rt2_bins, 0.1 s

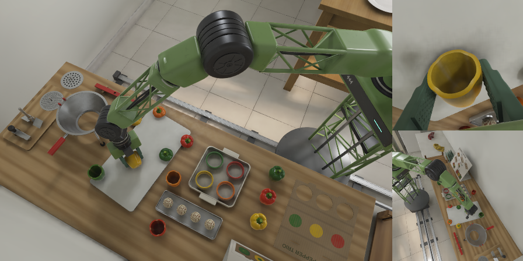R 1060 -11 28, -9 25 -97, -94 -33 0, 56. Base. Camera 908 403 1055, -11 -43 -90, -97 24 1

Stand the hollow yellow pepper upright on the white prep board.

0 128 128 130 131 129 119 126 128 128 128
